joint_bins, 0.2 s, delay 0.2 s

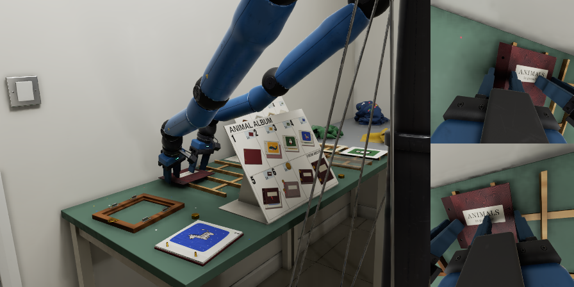R joints -6 46 27 9 -57 4, 716 -124 31, 26 15 -95, -1 -99 -16, 52. L joints -16 45 26 10 -45 13, 717 8 31, 39 -23 -89, 0 -97 25, 34. Torso joints 734. Base. Camera -305 820 433, 68 -70 -21, -73 -68 -5

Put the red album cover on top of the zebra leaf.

128 127 134 128 124 129 136 128 125 136 127 122 129 89 142 128 128 128
